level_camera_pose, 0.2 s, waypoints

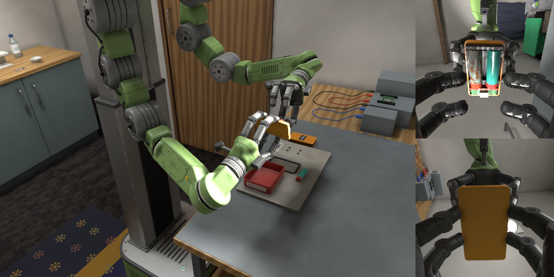R 138 440 750, 66 -24 71, -17 -97 -17, 47, tips 19 -32 145, 18 32 145, -18 31 145, -18 -32 145. L 169 428 794, -49 24 -84, 17 97 17, 37, tips 18 27 131, 18 -26 131, -18 -26 131, -18 26 131. Base. Camera 750, -3 53 85, 100 6 0
R535610438566476571483403483047t500500500i500500500m500500500r500500500 L542607449451524416517597517037t500500500i500500500m500500500r500500500 B500500500

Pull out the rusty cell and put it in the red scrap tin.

R534610438566476571483403483032t500548474i500438456m500438456r500562457 L542606446450529418520596521027t500494500i500505500m500505500r500495500
